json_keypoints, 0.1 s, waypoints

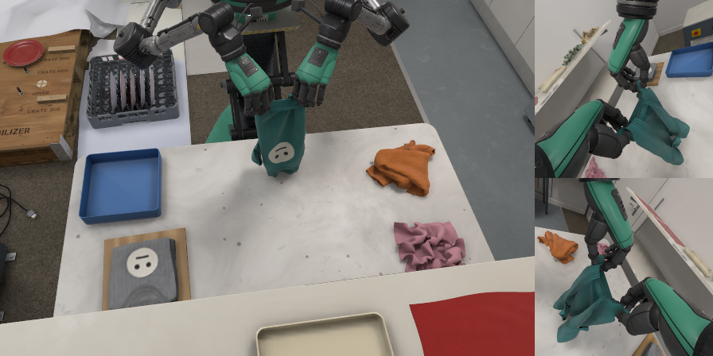R 536 -83 353, 2 0 -100, 82 58 1, 0, tips 16 44 122, 21 59 126, 4 60 126, -12 52 122, -28 55 109. L 530 37 356, 0 -1 -100, -74 67 -1, 0, tips 17 -45 121, 22 -60 125, 4 -59 124, -13 -55 122, -28 -56 109. Base. Camera 1204 -193 1093, -52 11 -85, 18 98 2
{"right": {"points": [534.4, -83.5, 473.1, 527.9, -88.9, 352.9, 544.6, -77.2, 353.2], "thumb": [15.7, 44.3, 122.2], "index": [20.7, 59.3, 125.9], "middle": [3.7, 60.2, 125.7], "ring": [-12.1, 52.4, 121.8], "little": [-28.0, 54.6, 109.0]}, "left": {"points": [529.9, 37.6, 475.6, 522.9, 43.7, 355.5, 537.7, 30.2, 355.6], "thumb": [17.5, -45.2, 120.9], "index": [22.4, -60.5, 125.3], "middle": [4.4, -59.2, 124.3], "ring": [-12.8, -55.1, 121.9], "little": [-27.7, -56.4, 109.5]}, "base": [0.0, 0.0, 0.000]}

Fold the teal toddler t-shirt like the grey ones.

{"right": {"points": [570.3, -82.5, 437.3, 563.7, -89.2, 317.3, 579.7, -77.3, 317.4], "thumb": [18.9, 67.9, 110.1], "index": [19.8, 40.4, 117.9], "middle": [4.2, 50.6, 121.5], "ring": [-12.1, 53.6, 121.6], "little": [-27.9, 55.5, 109.0]}, "left": {"points": [566.0, 36.0, 438.9, 558.4, 42.9, 319.0, 573.5, 29.8, 318.9], "thumb": [18.4, -65.1, 110.6], "index": [20.4, -42.6, 118.2], "middle": [4.8, -53.8, 122.0], "ring": [-12.8, -54.9, 121.9], "little": [-27.5, -57.8, 109.5]}, "base": [0.2, 0.0, 0.000]}
